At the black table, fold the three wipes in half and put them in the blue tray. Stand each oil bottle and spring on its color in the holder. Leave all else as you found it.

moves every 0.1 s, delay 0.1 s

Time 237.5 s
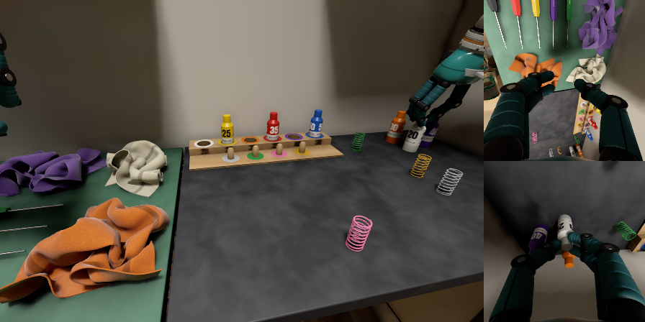C528 R607537371496596527401500486009t500488646i512513646m488514647e624466283 L440513301493594534483466592030t500524645i512476646m488477646e380442247 E486529

Rm500492498
Ri500495498
Rt500508497
Rm500492497
Ri500495498
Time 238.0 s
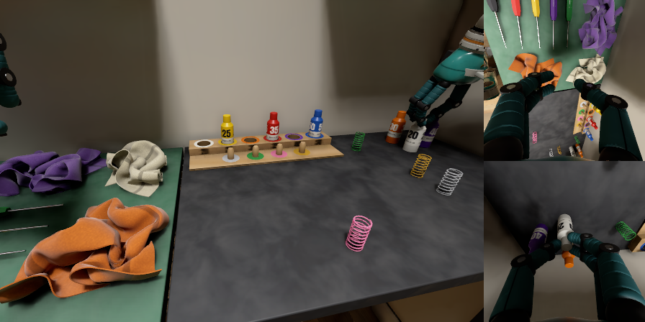C528 R607537371496596527401500486008t500488646i512513646m488514647e624466283 L440513301493594534483466592030t500524645i512476646m488477646e380442247 E486529

hold
Rt500509496i500494498
R500498499
R499495499m500492497
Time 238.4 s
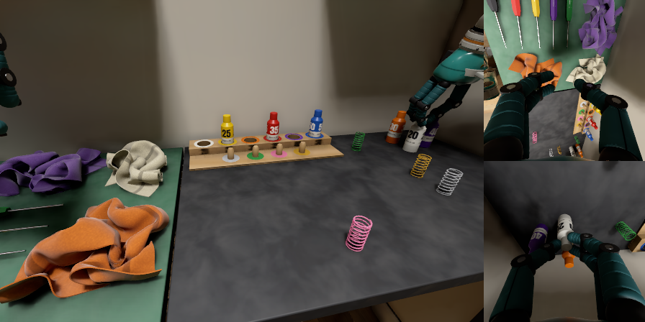C528 R607537371496596527401500486008t500488646i512512646m488514647e624466283 L440513301493594534483466592030t500524645i512476646m488477646e380442247 E486529

R499492498m500491497
R498490497
R496490496
R493492496
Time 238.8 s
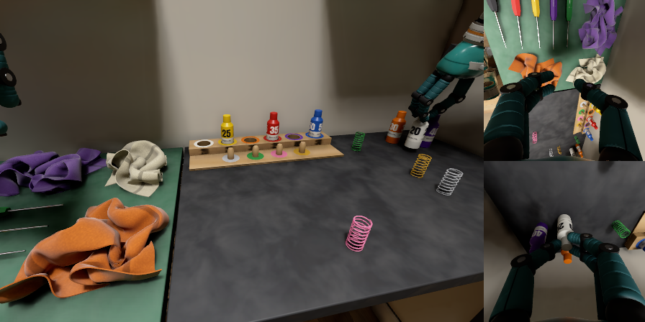C528 R607534370496596528401500486008t500488646i512512646m488514647e625464282 L440513301493594534483466592030t500524645i512476646m488477646e380442247 E486529

R489493495
R485493493500499500500
R480493491
R475494490500499500500
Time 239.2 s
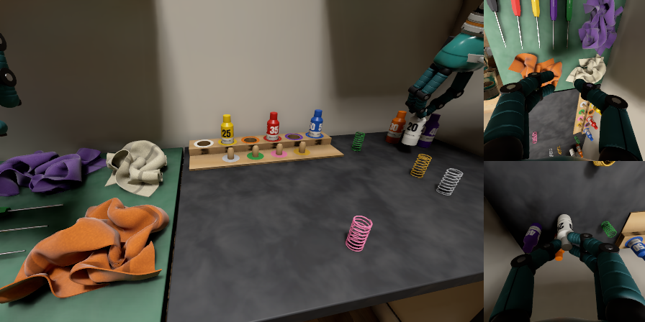C528 R601531368496596528401500485008t500488646i512512646m488514647e626462281 L440513301493594534483466592030t500524645i512476646m488477646e380442247 E486529

R469495490
R465495489499499500500
R463496489499498500500
R463497490e494500508
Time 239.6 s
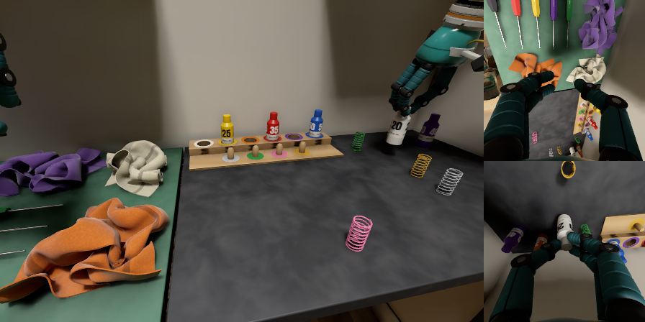C528 R587528363495596527401500484008t500488646i512512646m488514647e625461282 L440513301493594534483466592030t500524645i512476646m488477646e380442247 E486529

R463498492500499500500
R464498493
R463498494500499501500
R462498495500498501500
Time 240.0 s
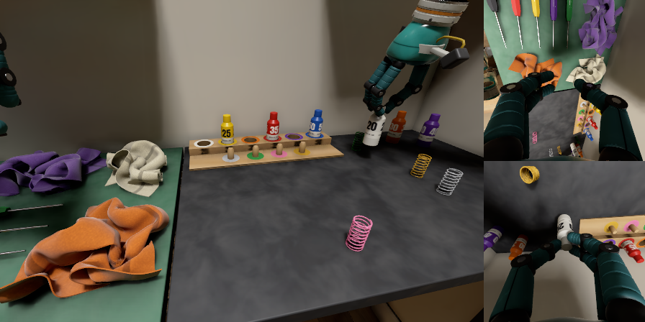C528 R571527360495596527402500482008t500488646i512512646m488514647e622462286 L440513301493594534483466592030t500524645i512476646m488477646e380442247 E486529

R461498496500498500500
R460499496
R459499497500499500500
R459499498500498500500e478506519
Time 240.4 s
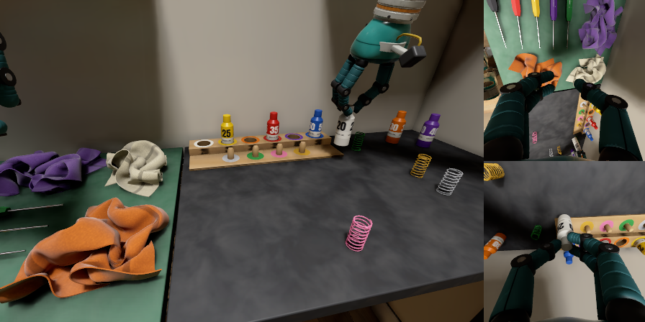C528 R554527358494596527402500480008t500488646i512512646m488514647e615466293 L440513301493594534483466592030t500524645i512476646m488477646e380442247 E486529

R460499498
R460499497500499500500
R459500497
R458500498500499500500
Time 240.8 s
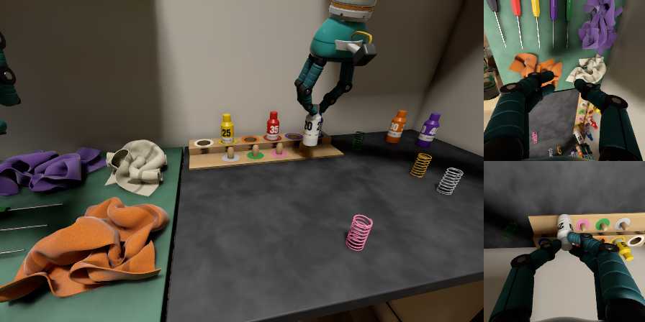C528 R536526357494596527402500478008t500488646i512512646m488514647e605469301 L440513301493594534483466592030t500524645i512476646m488477646e380441247 E486529

R460500498500498500500
R459500498
R460500499
R461500499500499501500
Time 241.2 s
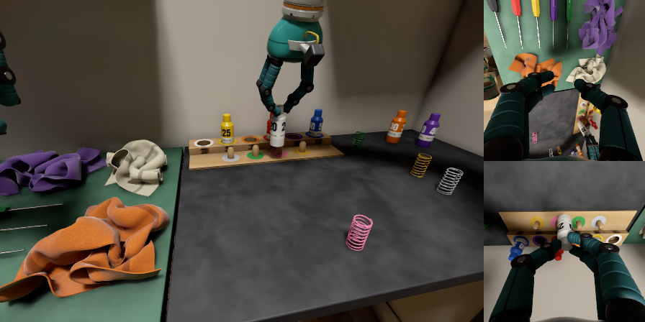C528 R518526356494596527403500476008t500488646i512512646m488514647e591472308 L440513301493594534483466592030t500524645i512476646m488477646e380442247 E486529

R463499500
R465500501500499500500
R467500503e469498507
R469500504501499500500
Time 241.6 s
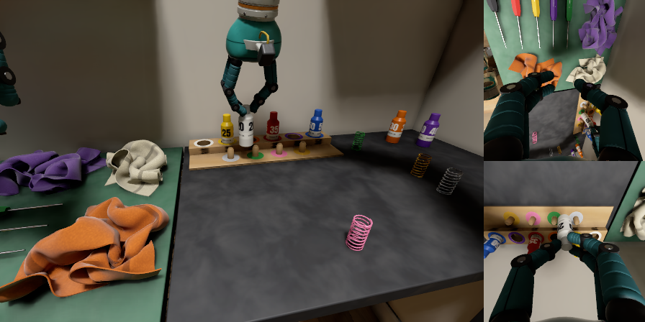C528 R502526356493596526403500475008t500488646i512512646m488514647e577474312 L440513301493594534483466592030t500524645i512476646m488477646e380442247 E486529

R469499506
R470500509
R472501512
R476501514
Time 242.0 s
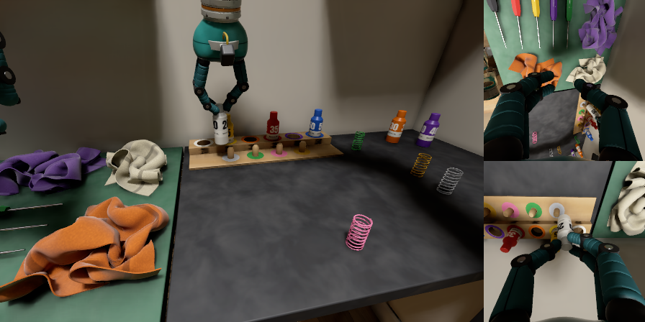C528 R488526359493596527403500474008t500488646i512512646m488514647e563474314 L440513301493594534483466592030t500524645i512476646m488477646e380441247 E486529

R481502513
R486502512
R491504510
R494505509
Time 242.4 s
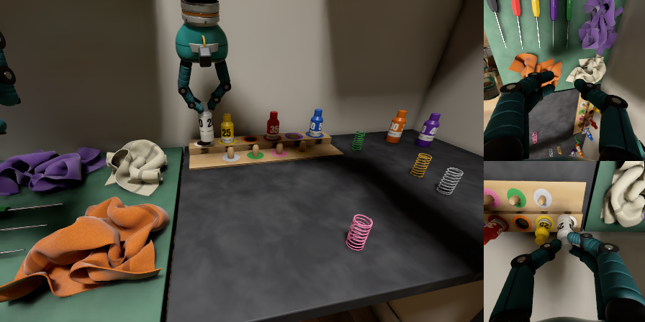C528 R481527365493596527403500474008t500488646i512512646m488514647e552474314 L440513301493594534483466592030t500524645i512476646m488477646e380441247 E486529

R495505508
R496505507
R498503505m500490496
hold
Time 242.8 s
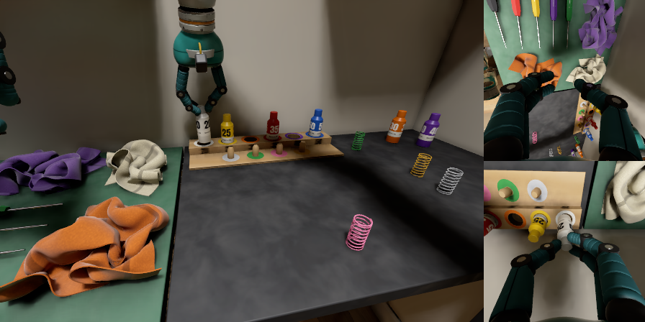C528 R479530368493596527403500474008t500488646i512512646m488514647e547474313 L440513301493594534483466592030t500524645i512476646m488477646e380441247 E486529

R500500500
hold
hold
R500500500500500501500
R500501500500500502500
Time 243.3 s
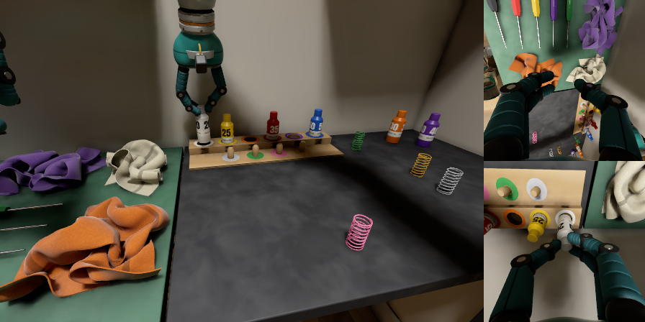C528 R479530368493596527403500474008t500488646i512512646m488513647e547475313 L440513301493594534483466592030t500524645i512476646m488477646e380441247 E486529

R501501500500500502500
R501501499501500502500
hold
R500500500500500501500
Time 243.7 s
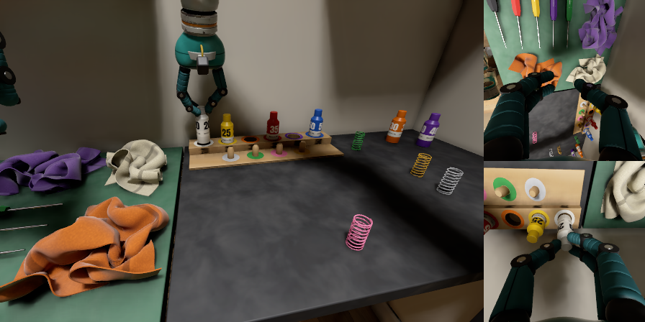C528 R479530368490596528403498474008t500488646i512512646m488513647e549475313 L440513301493594534483466592030t500524645i512476646m488477646e380441247 E486529

hold
hold
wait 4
R500501500
R500502500
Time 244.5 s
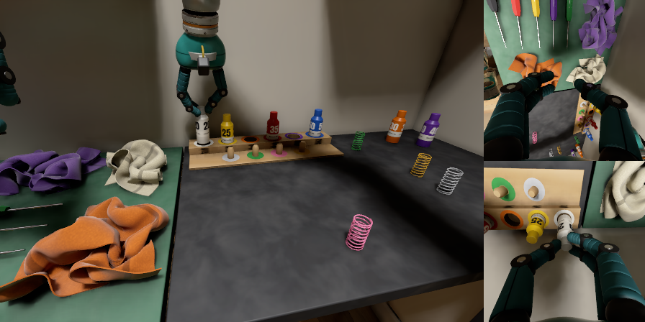C528 R479530368489596528403497474008t500488646i512512646m488513647e549476313 L440513301493594534483466592030t500524645i512476646m488477646e380441247 E486529

R500504500
R500505500
R500505500
R500505500
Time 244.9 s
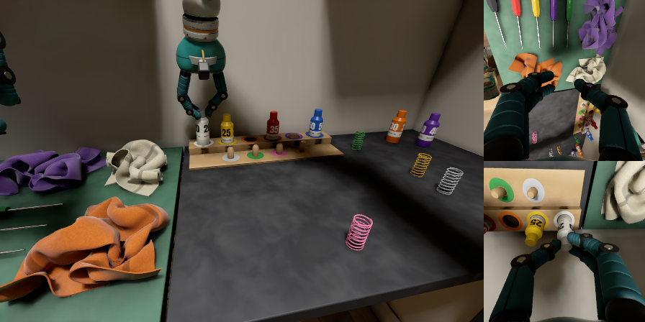C528 R479532368489596528403497474008t500488646i512512646m488513647e549476313 L440513301493594534483466592030t500524645i512476646m488477646e380441247 E486529

R500505500
R500505500
R500504500
R500503500
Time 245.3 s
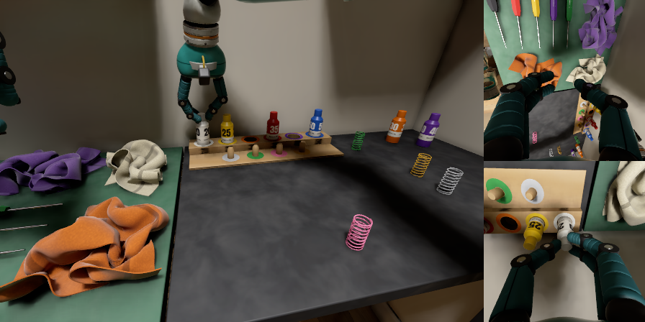C528 R479534368489596528403497474008t500488646i512512646m488513647e549478313 L440513301493594534483466592030t500524645i512476646m488477646e380441247 E486529

hold
hold
hold
R500502500t500505498i500497499m500495498
R500503500t500499500i500499500m500499500
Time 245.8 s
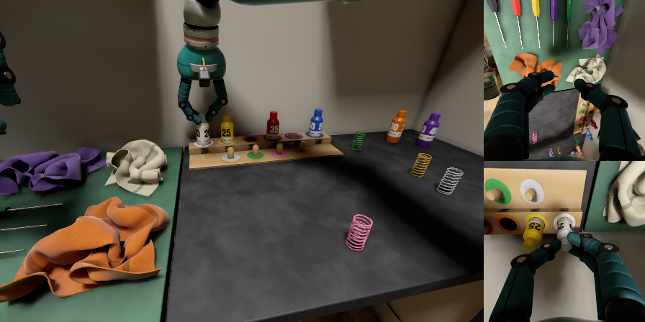C528 R479535368489595528403497474008t500488646i512512646m488513647e549478313 L440513301493594534483466592030t500524645i512476646m488477646e380441247 E486529

Rt500499500i500502500m500502500
Rt500498500i500503500m500503500
Rt500497500i500504500m500504500
Rt500491499i500509500m500508499
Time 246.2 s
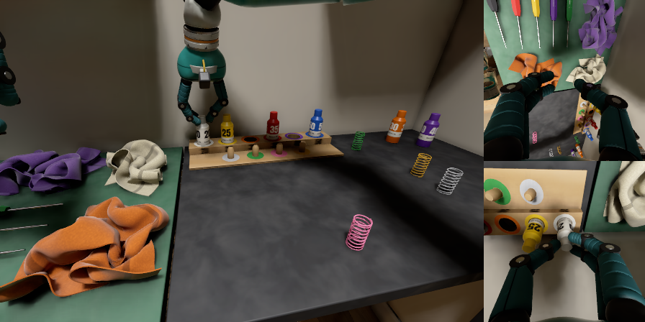C528 R479536368489595528403497474013t500485646i512514646m488516647e549478313 L440513301493594534483466592030t500524645i512476646m488477646e380442247 E486529

hold
Rt500494500i500505501m500505500
Ri500502500m500501500
hold
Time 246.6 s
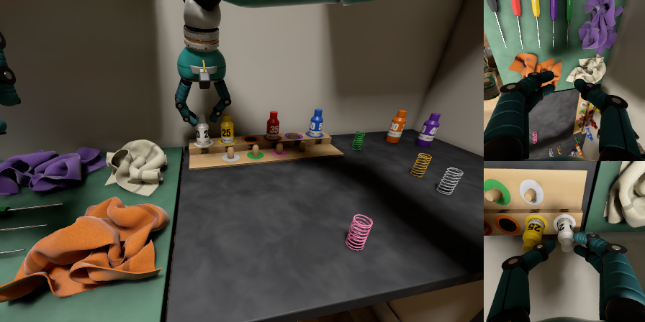C528 R479536368489596528403497474028t500477646i512522646m488523647e549478313 L440513301493594534483466592030t500524645i512476646m488477646e380442247 E486529

R500499500
R500496500
R500493500
R500491500
R501491499
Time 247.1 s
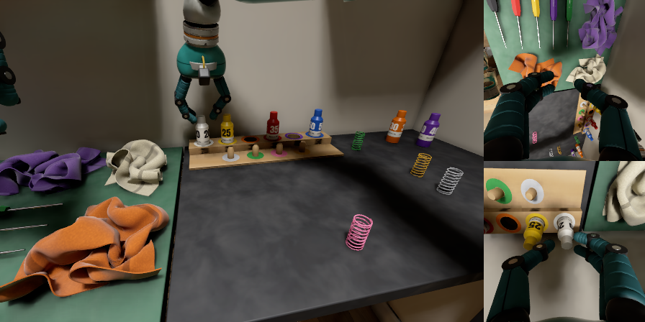C528 R479534368489595528403497474028t500477646i512522646m488522646e549478313 L440513301493594534483466592030t500524645i512476646m488477646e380441247 E486529

R501490499
R502490498
R510491493500500499500
R520492489e524494502
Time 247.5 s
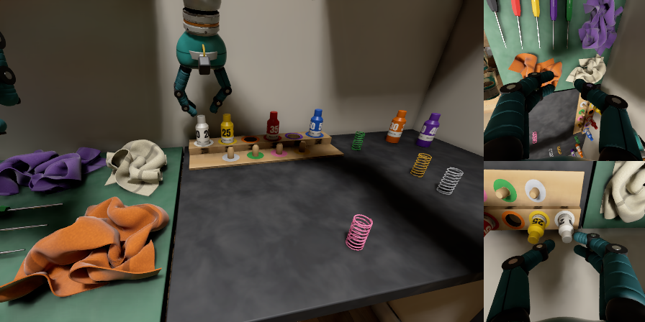C528 R480529367489595528403497474028t500477646i512522646m488522646e550476314 L440513301493594534483466592030t500524645i512476646m488477646e380441247 E486529

R528494489499501499500e531494502
R531496492499501499500
R533501495
R533499499
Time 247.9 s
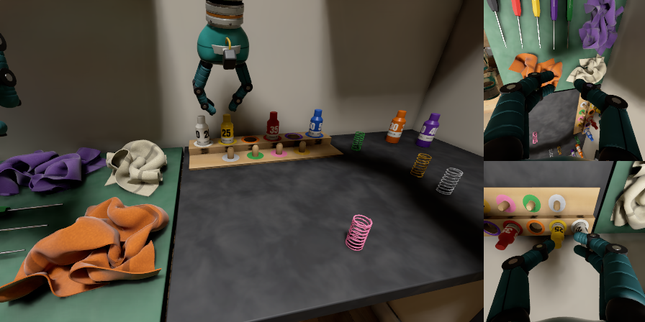C528 R492528363491596527403498475028t500477646i512522646m488522646e562474314 L440513301493594533483466592030t500524645i512476646m488477646e380442247 E486529

R534500500500500499500
R535500501
R537500502
R539500503
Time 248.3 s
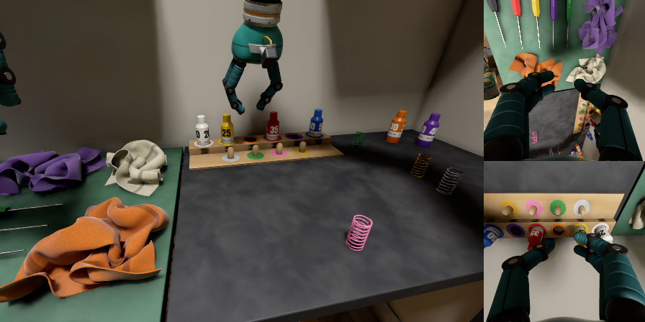C528 R507527363492596528403499475028t500477646i512522646m488522646e576474313 L440513301493594534483466592030t500524645i512476646m488477646e380442247 E486529

R540500503499500499500
R541500504
R542500505
R542500506e529492487
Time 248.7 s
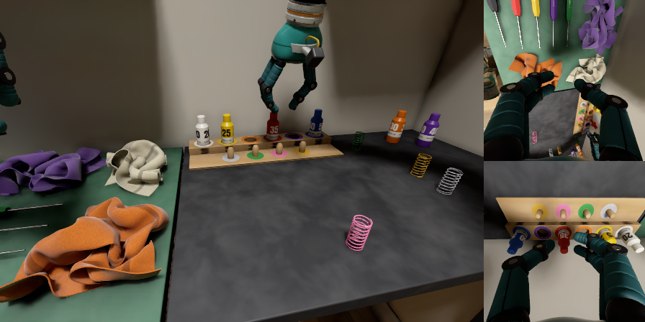C528 R525527365493596527403499475028t500477646i512522646m488522646e590473308 L440513301493594534483466592030t500524645i512476646m488477646e380442247 E486529

R542500507500501499500
R541500507
R542501508
R543500509
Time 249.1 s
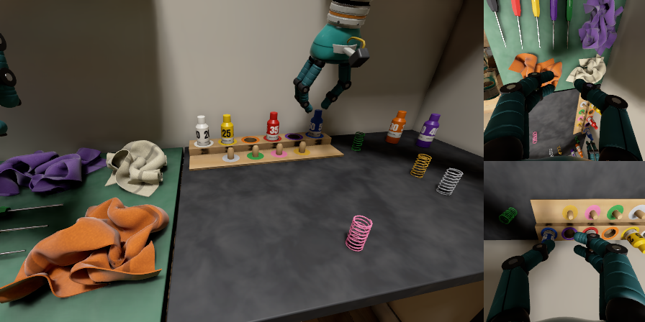C528 R543528368493596527403500476028t500477646i512522646m488522646e602471303 L440513301493594534483466592030t500524645i512476646m488477646e380442247 E486529

R545500510
R546501511
R546501512
R546501512
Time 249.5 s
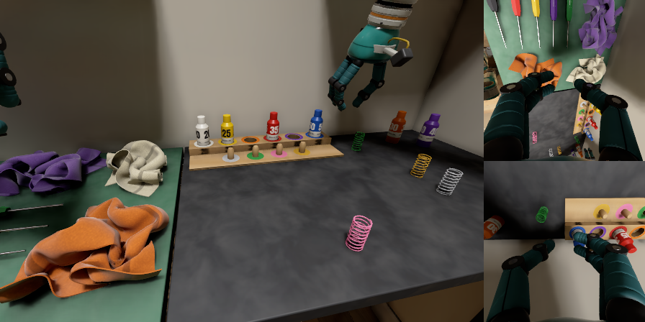C528 R563528372493596527403500476028t500477646i512522646m488522646e611469297 L440513301493594534483466592030t500524645i512476646m488477646e380442247 E486529

R545501512
R543501513e507495494
R540502512
R536501511
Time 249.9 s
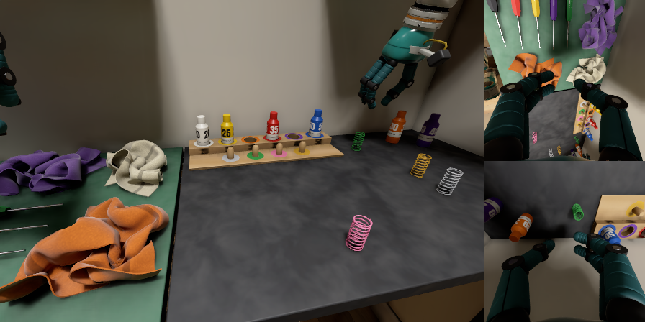C528 R583528378493596527403500476028t500477646i512522646m488522646e615467293 L440513301493594534483466592030t500524645i512476646m488477646e380442247 E486529

R533501510
R528502509
R524502508
R520502506
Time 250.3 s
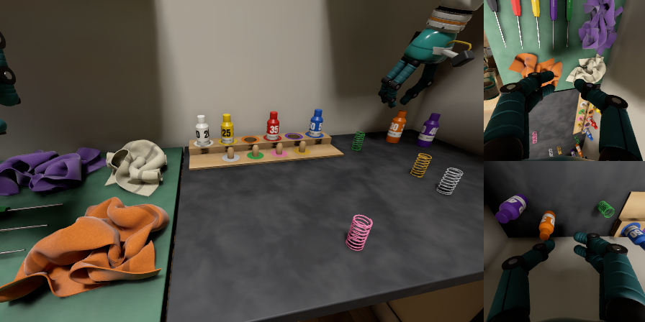C528 R596529382493596527403500476028t500477646i512522646m488522646e616468293 L440513301493594534483466592030t500524645i512476646m488477646e380442247 E486529

R515504505
R512506504
R509508503
R507510503
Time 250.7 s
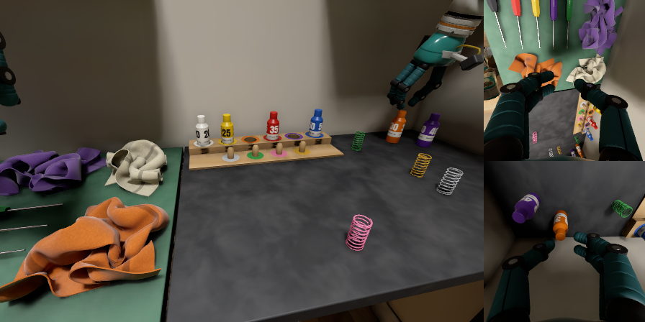C528 R603531384493596527403500476028t500477646i512522646m488522646e615469294 L440513301493594534483466592030t500524645i512476646m488477646e380442247 E486529

R504511502
R501510500
R499509500
R499508500
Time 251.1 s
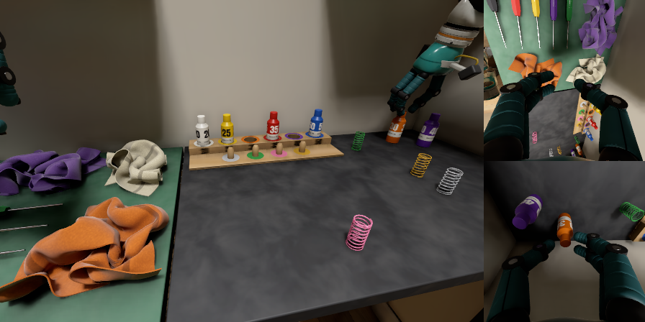C528 R604535384493596527403500476028t500477646i512522646m488522646e614471294 L440513301493594534483466592030t500524645i512476646m488477646e380442247 E486529

R500505500
hold
hold
Rt500505499i500497500m500496500
Rt500506499i500496500m500495500
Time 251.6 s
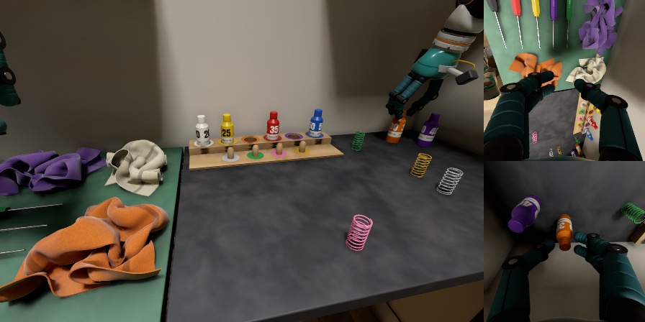C528 R604537384493596527403500476028t500477646i512522646m488522646e613473294 L440513301493594534483466592030t500524645i512476646m488477646e380442247 E486529

Rt500505500
Rt500504500i500496500m500495500
Rt500504500i500496500m500495500
Rt500505500i500496500m500495500
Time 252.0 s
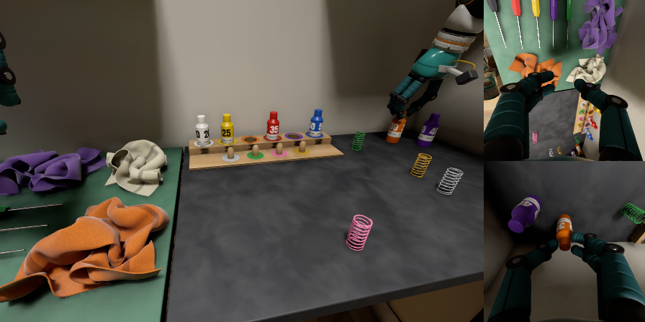C528 R604537384493596527403500476017t500483645i512517646m488517647e613472294 L440513301493594534483466592030t500524645i512476646m488477646e380442247 E486529

Rt500504500i500496500m500495500
Rt500499500i500496500m500499500
Ri500496501
Ri500496501
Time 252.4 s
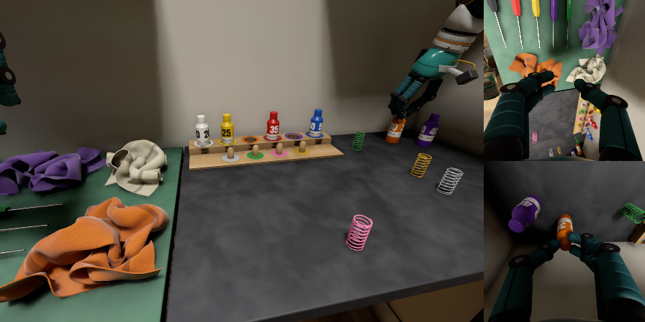C528 R604537384493596527403500476012t500485646i512513646m488514647e613472294 L440513301493594534483466592030t500524645i512476646m488477646e380442247 E486529

Ri500495500
Ri500494500
Rt500501500i500498500m500499500
Rt500505499i500497499m500496499
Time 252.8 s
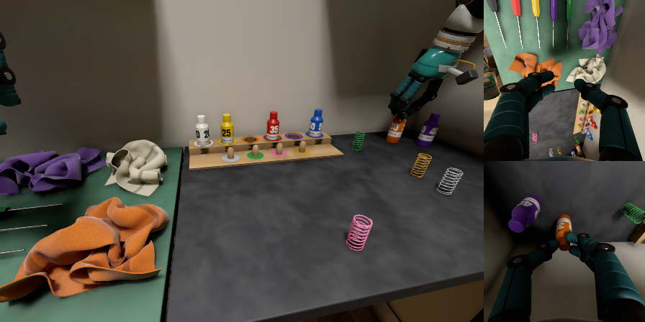C528 R604537384493596527403500476011t500483646i512509647m488514647e613472294 L440513301493594534483466592030t500524645i512476646m488477646e380442247 E486529

Rt500505498i500498498
Rt500505498
Rt500505498i500497498
Rt500505498m500495498
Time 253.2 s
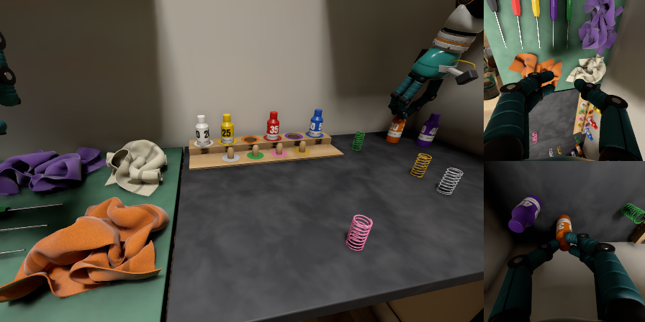C528 R604537384493596527403500476009t500485645i512508646m488513647e613472294 L440513301493594534483466592030t500524645i512476646m488477646e380442247 E486529

hold
Rt500506498
Ri500497499
hold
hold
